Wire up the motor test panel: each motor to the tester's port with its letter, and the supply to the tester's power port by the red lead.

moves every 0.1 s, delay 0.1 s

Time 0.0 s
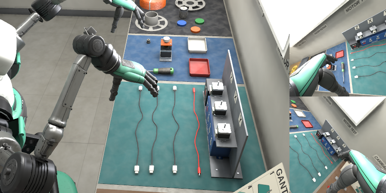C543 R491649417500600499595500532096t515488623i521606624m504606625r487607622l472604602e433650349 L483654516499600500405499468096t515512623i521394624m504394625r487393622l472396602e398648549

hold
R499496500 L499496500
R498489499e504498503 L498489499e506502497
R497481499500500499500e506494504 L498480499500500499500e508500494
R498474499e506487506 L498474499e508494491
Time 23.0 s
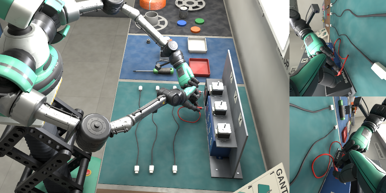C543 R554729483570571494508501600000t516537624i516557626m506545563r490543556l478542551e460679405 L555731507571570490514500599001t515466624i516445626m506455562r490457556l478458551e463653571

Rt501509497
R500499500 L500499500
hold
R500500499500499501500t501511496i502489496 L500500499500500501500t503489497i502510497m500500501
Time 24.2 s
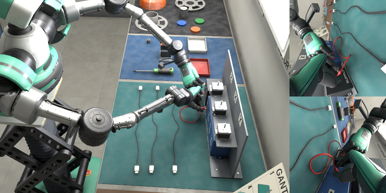C543 R557728482566575497503501600000t516537624i516557625m506545563r490543556l478542551e462675408 L558730506566575492510501599000t516465624i518445626m506455562r490457556l478458551e467649565

R504500499 L504500500t502485495i501515494
R504499498 L505499501i501514494
R505499498500499500500t501518493i503482493 L506499501t502484495i501516494
R506499497t501521492i504479491 L507499502500501500500t503481493i503519492
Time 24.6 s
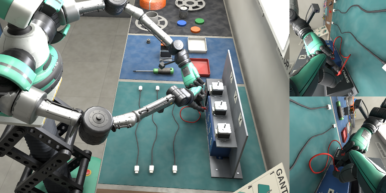C543 R558728482566575497503501600000t516537624i516557625m506545563r490543556l478542551e462675409 L559730506566575492511501599000t516465624i516445626m506455562r490457556l478458551e467650564

Rt501524490i504477489 Lt503478491i504522490
Rt501526488i505474487 Lt503476490i505525488
Rt502529487i505471485 Lt502473488i504528486
Rt502530486i504470484 Lt503471487i505530484
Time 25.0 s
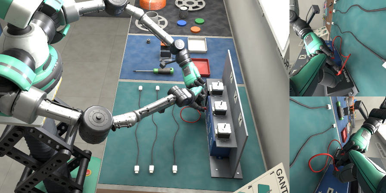C543 R558728481566575498502501600000t516538624i517557625m506545563r490543556l478542551e462675410 L559730506565575491512501599000t517464624i517445626m506455562r490457556l478458551e468650563

hold
L506500502t503471486
L508499502
L509499503
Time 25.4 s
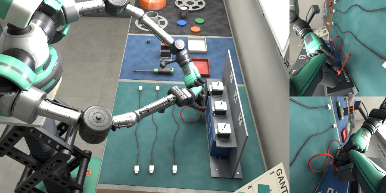C543 R558728481566575498502501600000t516538624i517556625m506545563r490543556l478542551e462675410 L560730506565575491512501599000t517464624i517445626m506455562r490457556l478458551e468651563

L510499503500499499500
L511499503
L512498504t501473487i506531483
L512498504
